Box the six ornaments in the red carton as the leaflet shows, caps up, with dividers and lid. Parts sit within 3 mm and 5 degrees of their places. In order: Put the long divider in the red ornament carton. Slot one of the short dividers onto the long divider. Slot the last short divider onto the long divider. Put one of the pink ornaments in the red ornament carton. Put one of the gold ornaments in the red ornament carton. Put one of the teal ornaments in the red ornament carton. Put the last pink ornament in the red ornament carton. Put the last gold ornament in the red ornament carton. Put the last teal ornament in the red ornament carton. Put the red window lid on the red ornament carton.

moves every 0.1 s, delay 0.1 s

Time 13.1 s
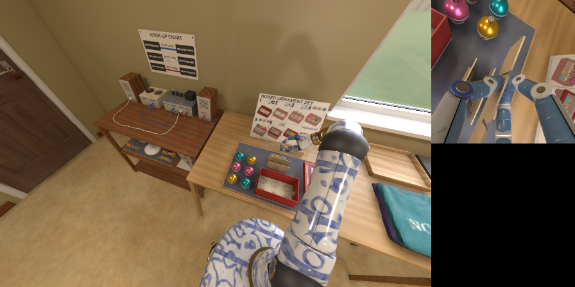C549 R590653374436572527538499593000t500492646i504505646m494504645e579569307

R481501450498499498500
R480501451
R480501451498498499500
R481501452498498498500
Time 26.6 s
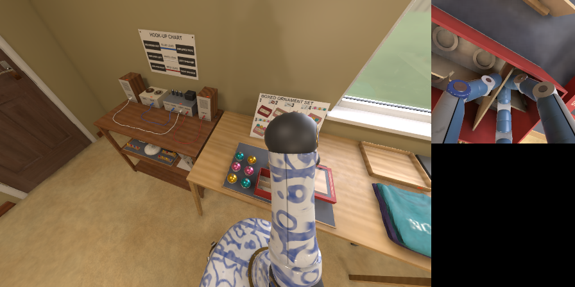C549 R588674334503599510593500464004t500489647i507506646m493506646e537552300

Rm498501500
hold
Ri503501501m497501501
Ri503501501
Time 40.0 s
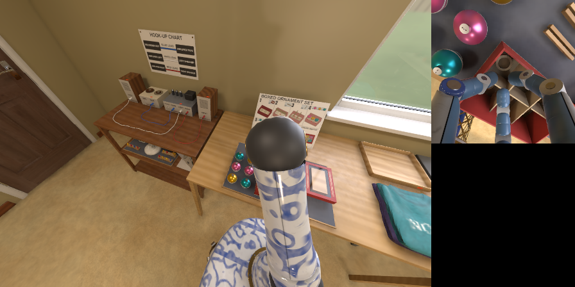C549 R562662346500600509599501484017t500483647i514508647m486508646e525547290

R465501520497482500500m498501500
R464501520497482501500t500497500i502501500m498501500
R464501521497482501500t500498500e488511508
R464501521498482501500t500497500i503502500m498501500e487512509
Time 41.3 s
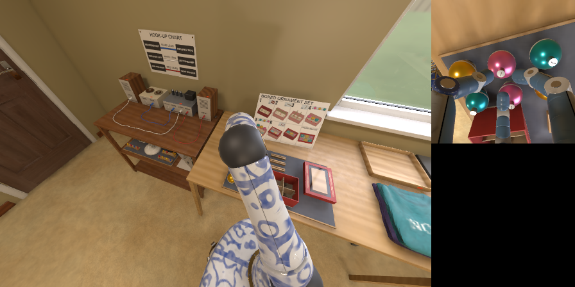C549 R529663364497600498592504540029t500478647i519511647m481511646e514558298

R499512496t500501500i499500500m501499500
R499513497500499500500t500504499i496498499m504498499
R500511498t500502500i498499500m501499500
R500510499501500500500t500505500i496498500m504498500
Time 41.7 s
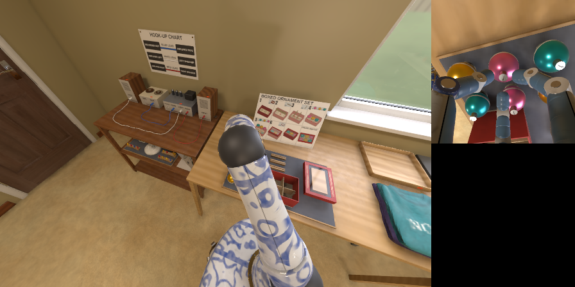C549 R528667363497600498591504541026t500479647i518511646m481510646e513559299

R499509499t500505500i496498500
R500506500t500505500i496498500m504498500
Rt500505500i496497500m504498500
Rt500505500i496497500m504498500
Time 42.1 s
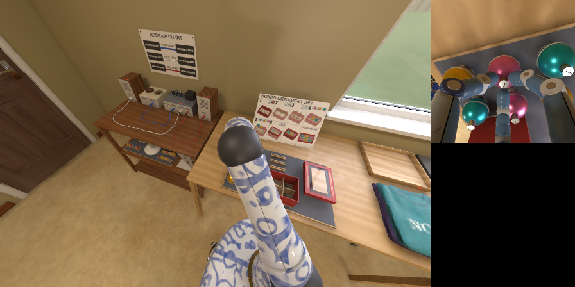C549 R528671363497600499591503541017t500485647i514508646m485509646e513560300

Rt500505500i496497500m504498500
Ri495497500m504498500
Rt500502498i497498498m503498498
Rt500506496i492495494m508495495
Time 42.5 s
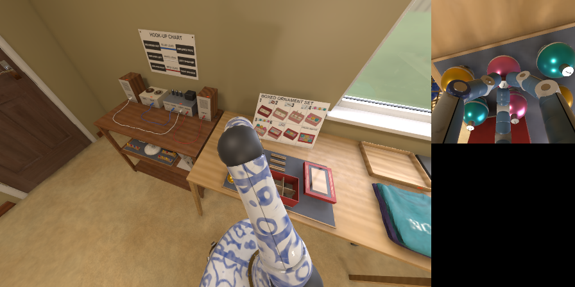C549 R528671363497600499591503541010t500488647i511506648m488507647e513560300

Rt500510494i487493491m512493492
R500499500t500511494i486492491m513493492
R500493500i487493493
R500485500t500507497i491495496m508495496
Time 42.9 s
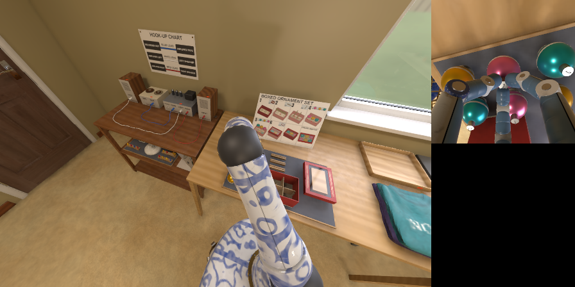C549 R528671363497600499591503541007t500489646i510506646m489506646e513560300

R500473499i491495495
R501462499
R508458492t500508496i490494494m509495495
R515462484t500509496i489494494m511494494
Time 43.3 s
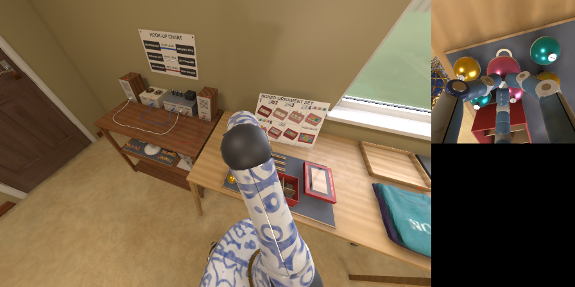C549 R529657362497600500591503541008t500489646i510506646m489506646e515555295

R524476474t500510495i488493493m512493493e512480478
R531493466m513493493
R535500463i487492492
R536502462
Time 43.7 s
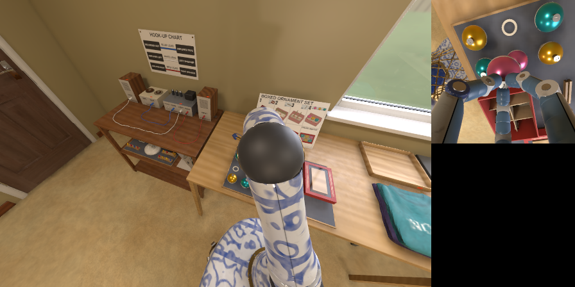C549 R540649350497600500591503541008t500489646i510506646m489506646e521545284

R535503462498500499500t500510495
R534503463
R527503470
R521502477
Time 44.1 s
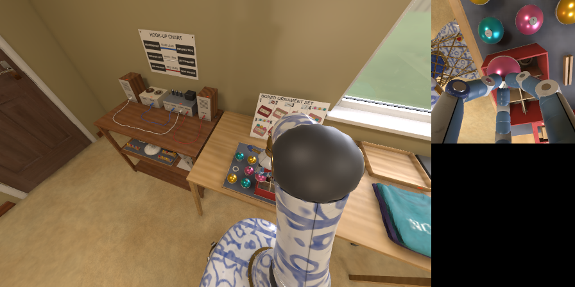C549 R555650334497600499591503541007t500489646i510506646m489506646e530539276

R512501488
R504500496t500507497i491495495m508495495
hold
hold
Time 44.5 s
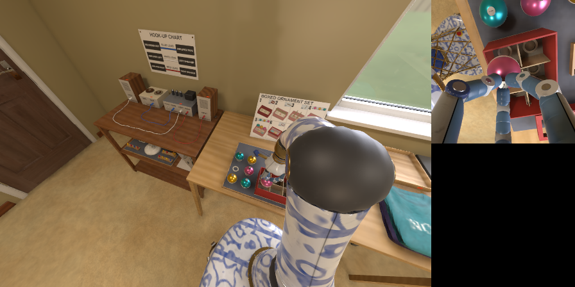C549 R560650329498600499591503541008t500489646i510506646m489506646e533537273

R501515500
R501530501
R500533502501501500500e492513525
R500529500t500509495i489493494m511494494e494512522
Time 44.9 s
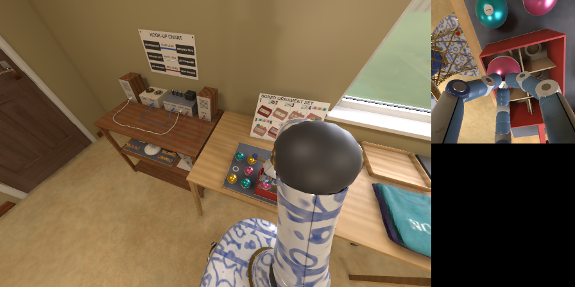C549 R560659330498600498591503540008t500489646i510506646m489506646e531539278

R500523499t500510495i488492493m512493493
R500517500
R500509500t500510495i487492492
R500502500
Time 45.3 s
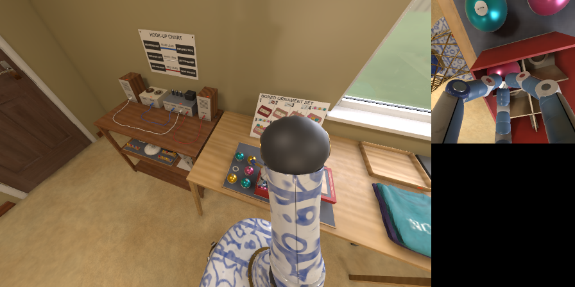C549 R560669330498600499592502540008t500489646i510506646m489506646e530544287

hold
hold
R500501500501499501500
R501503500
R501504500
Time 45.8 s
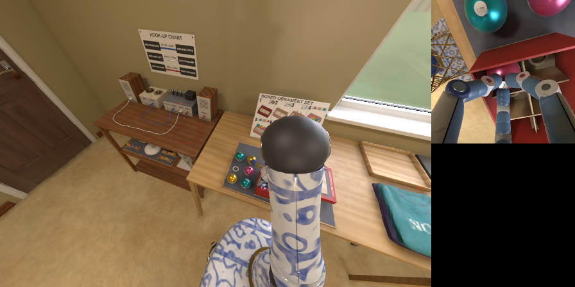C549 R560669330497600500591503540008t500489646i510506646m489506646e531544287

R500503500t500508496i491494494m509494495
Rt500503499i497498499m503498499
R500501500t500499500i501500500m500501500
Rt500499500i501501500m499501500
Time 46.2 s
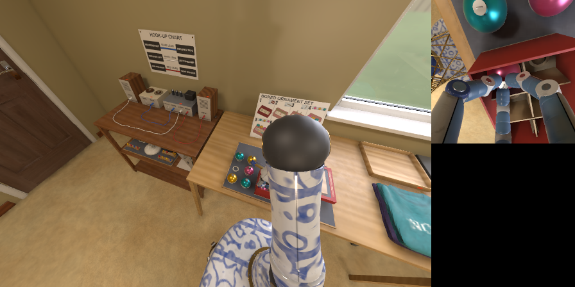C549 R560670330497600500591503541008t500489646i510506646m489506646e531544288

Rt500498500i501501500m498501500
Rt500498500i502501500m498501500
Rt500497500i503502500m497502500
Rm498501500
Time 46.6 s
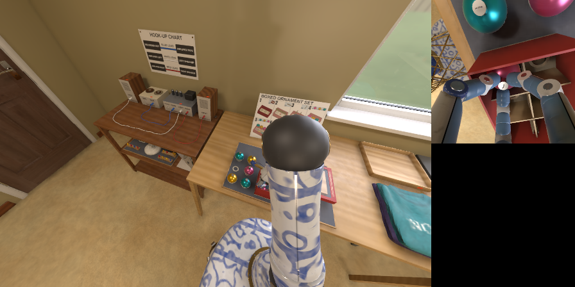C549 R560670330497600500591503541013t500487647i512507646m487508646e531545288

Rt500498500m499500500
Rt500498500
hold
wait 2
R498487500m500501500
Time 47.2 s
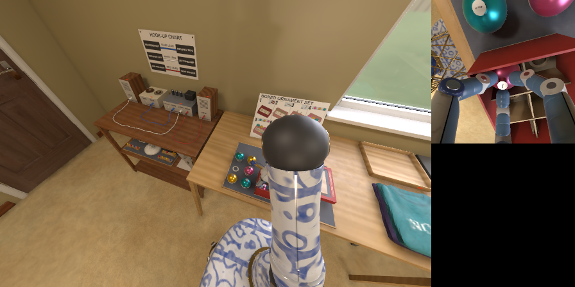C549 R560671330497600500591503541018t500483647i515509646m485508646e531545288

R494475502500501500500t500498500i502501500m499501500
R478479508500505500500
R461489515500508500500t500497500i502501500m498501500
R452496518500509499500i502501500m498501500
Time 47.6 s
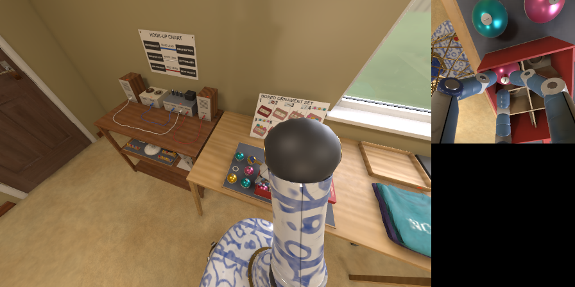C549 R555663332497600501593503537021t500482647i516509646m485509646e528542283

R451499518500509499500t500498500i502501500m497502500
R452500518500509499500t500498500i502501500e469512500
R453501518500509499500t500498500i502501500m498501500
R460501515500508500500
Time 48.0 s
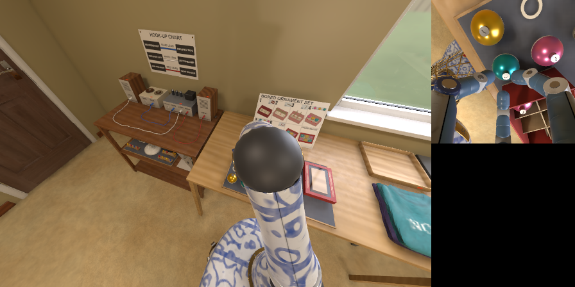C549 R534662339499600500597501524026t500479647i518510646m482511646e516545281

R472500510501506500500
R486499506
R496500502
R500500500
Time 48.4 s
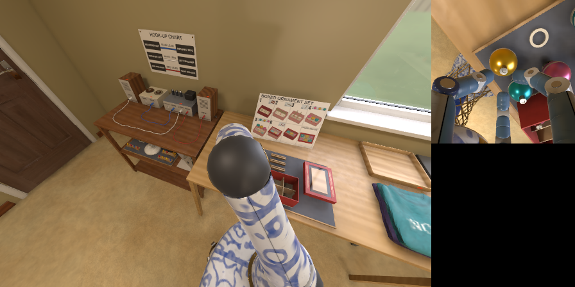C549 R521662344500600500599500515028t500478647i519511646m481511646e509549281

hold
hold
hold
R501500500
hold
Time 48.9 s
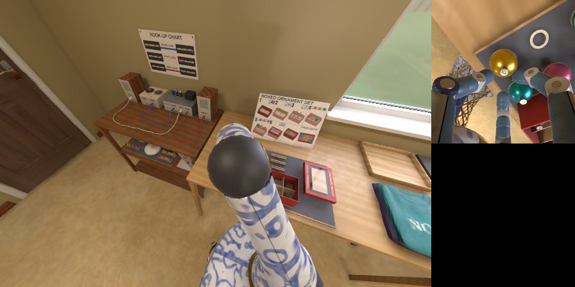C549 R521662344500600501599500515028t500478647i519511646m481511646e509549281

hold
R501508500t500502500i499499500m501499500
R501517500499500500500t500504499i496498499m503498499
R500519500t500502500i498499500m501499500
R500517499t500505500i496498500m503498500
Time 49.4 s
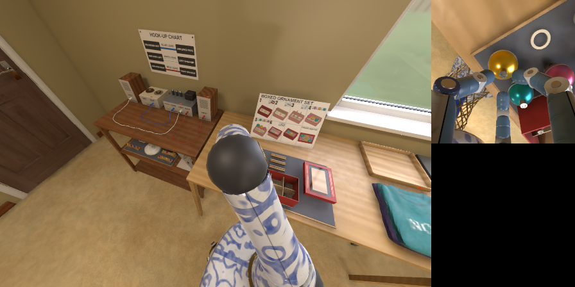C549 R521666344500600500599500515026t500479647i518510646m482510646e508550283

R501510499m503499501
Rt500505500i496498500
Rt500505500i496498500m504498500
Rt500505500i496498500m504497500
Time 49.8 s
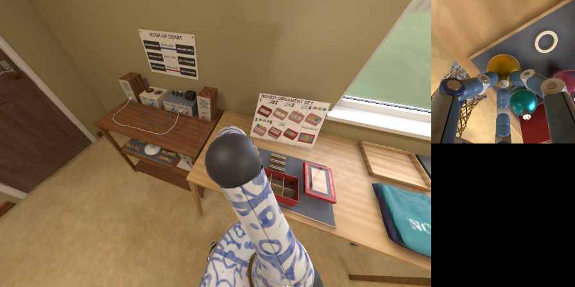C549 R521671344500600500599500515018t500484647i515509646m485509647e507553286

Rt500505500i496498500m504497500
Rt500501500i500499500m504497500
Rt500499500m503499500
Rt500505498i494496497m505497497
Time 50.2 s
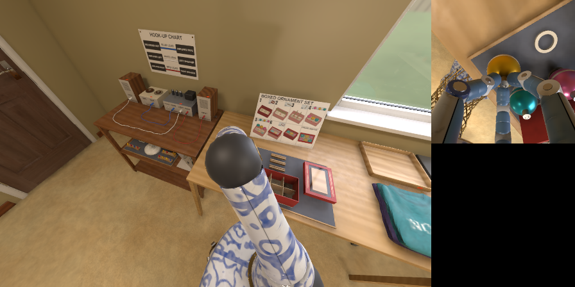C549 R521671344500600500599500515011t500488647i512508647m488507647e507552286

R500499500t500510495i488494494m509495494
R500493500
R500484500
R500471500500501500500i490493494
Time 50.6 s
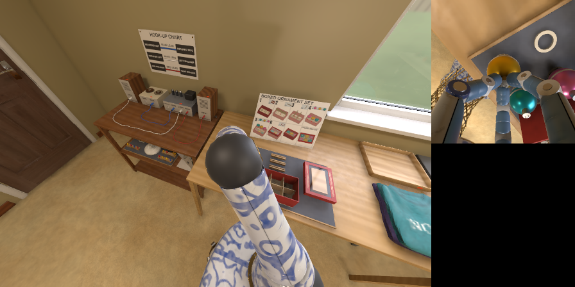C549 R521670344500600500599500515008t500489646i511507647m490506646e508552285

R501461499
R510460495t500508496i489492493m510494494
R522464491t500509495i487492492m511494493e516483480
R535478487t500511495i486491492m513493493e518487486
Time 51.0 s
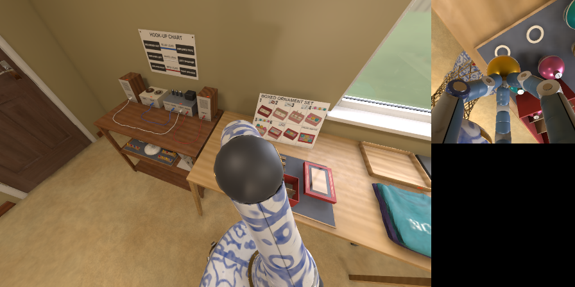C549 R523654343499600500599501515008t500490646i511507646m489506646e513545277

R543493483499500499500e521489493
R547500482m512494493e522491496
R547501482e520493498
R547502482
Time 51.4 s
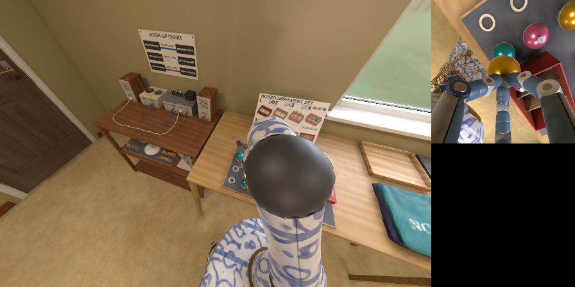C549 R541649336500600500599500515008t500490646i511507646m490506646e522539272

R547502481
R548502481
R545502482
R536501486
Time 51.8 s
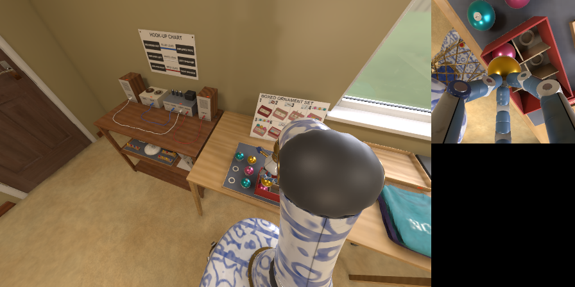C549 R562650328500600500599500515008t500490647i511507646m490506646e531537272

R527501489
R514500494
Rt500507496i490493494m508496496
R500500500
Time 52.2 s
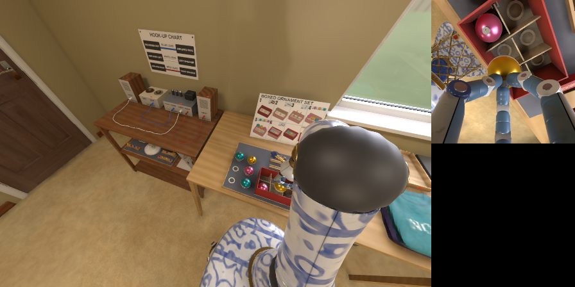C549 R574650323500600500599500515008t500490647i511507646m490506646e536536272

hold
R500503501
R500515502501500500500
R501528502503499501500
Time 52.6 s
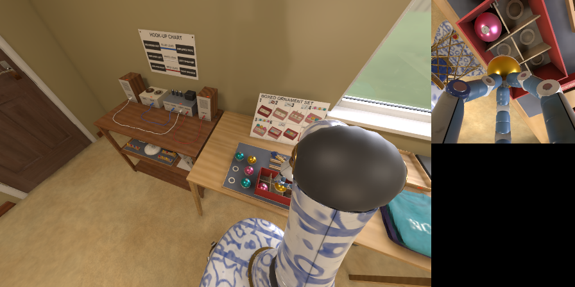C549 R574651324501600500599499515008t500489646i511507646m489506646e535537273

R501532501503499502500
R500529500t500509495i488492493m511495494
R500524500t500510495i486491492m512494493e500510520
R500517500
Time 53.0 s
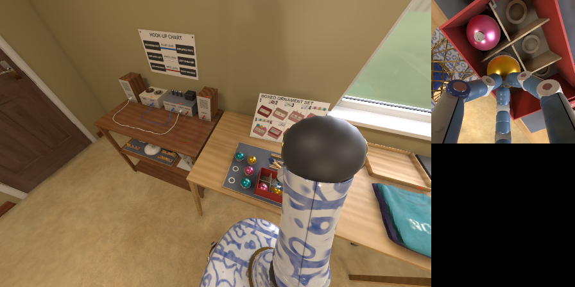C549 R575664324499600503599501515008t500490646i511507646m490506646e536541284

R500509499i486491491
Rt501509496i488492493m510495495
R500500500t501507497i490493494m508496496
hold
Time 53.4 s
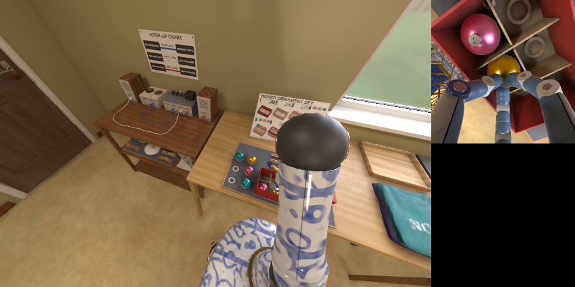C549 R575669324499600503599501515008t500490646i511507646m490506646e536543287

hold
R500501500t501508496i490494494
R500503500500500499500
R500503500
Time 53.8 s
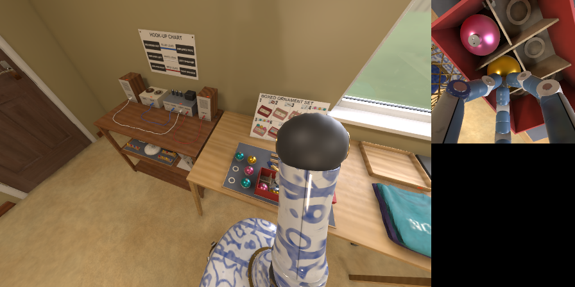C549 R575669324499600503599501515008t500489647i511507646m489506646e537543288

R499503500t500506497i492495496m507497497
Rt500502499i497498499m502499499
Rt500499500i501500500m499500500
Rt500499500i501501500m499501500
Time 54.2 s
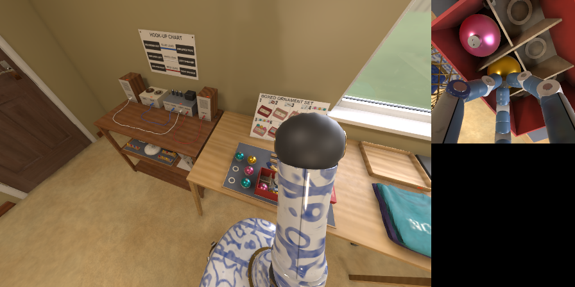C549 R574670324500600503599500515009t500489647i511507646m489506646e536544289

Rt500498500i502501500m499501500
Rt500497500i502501500m498501500
Rt500496500i503502500m497502500
Ri502501500
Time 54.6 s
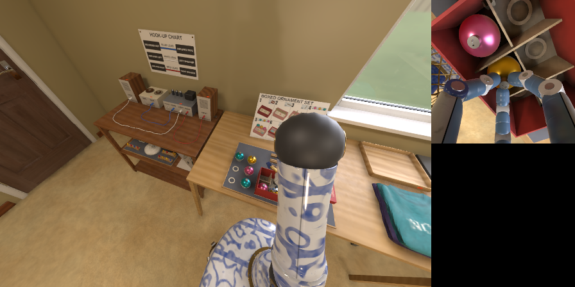C549 R574670324500600503599500515013t500487647i513508647m487507646e536544289

Rt500497500i501500500
hold
hold
hold
R499488501
